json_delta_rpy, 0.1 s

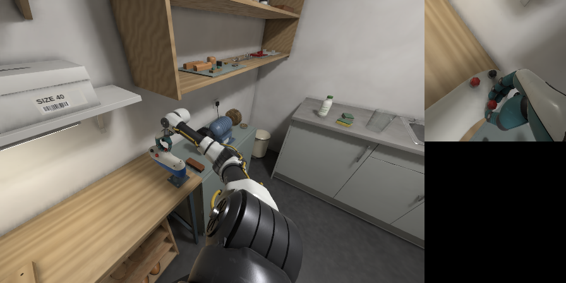R 495 -564 1024, 0 0 -100, 99 14 0, 21, tips 15 29 125, 24 65 126, 6 65 126, -10 40 66, -22 39 59. Base. Camera 27 -87 1535, 31 -74 -60, -92 -39 0

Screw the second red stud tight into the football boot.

{"arm": {"rotation": {"roll": 0.0, "pitch": -0.2, "yaw": 6.4}}}
